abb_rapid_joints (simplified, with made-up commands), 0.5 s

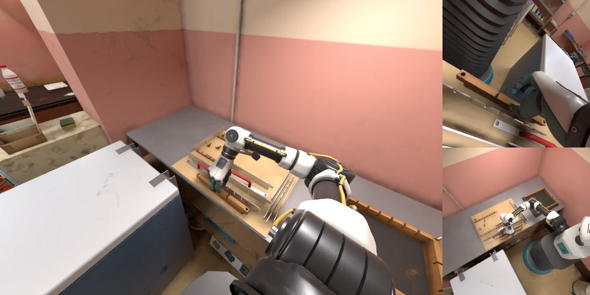R joints 2 68 110 105 -87 -73, 343 -364 83, 0 0 -100, -6 100 0, 21, tips 15 29 124, 23 65 126, 6 65 125, -10 40 66, -21 39 60. Torso joints 358. Base. Head -45 38. Camera 66 -67 630, 53 -56 -64, -71 -70 2
MoveAbsJ [2.0,68.0,110.3,104.6,-87.2,-72.9], v10, fine, tool0;
g_MoveTo 21.0;
Set_thumb [15.0,29.1,124.0];
Set_index [23.4,64.7,125.5];
Set_middle [6.4,65.4,125.1];
Set_ring [-10.0,40.2,66.0];
Set_little [-21.5,38.8,59.8];
Set_torso [357.7];
Set_base [0.0,0.0,0.0];
Set_head [-45.5,38.1];

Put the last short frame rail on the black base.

MoveAbsJ [3.7,64.1,109.1,101.6,-90.3,-73.3], v40, fine, tool0;
g_MoveTo 20.8;
Set_thumb [15.1,28.9,124.0];
Set_index [23.4,64.8,125.8];
Set_middle [6.4,64.7,125.1];
Set_ring [-9.9,40.3,65.7];
Set_little [-21.2,39.2,59.5];
Set_base [0.0,-0.1,0.0];
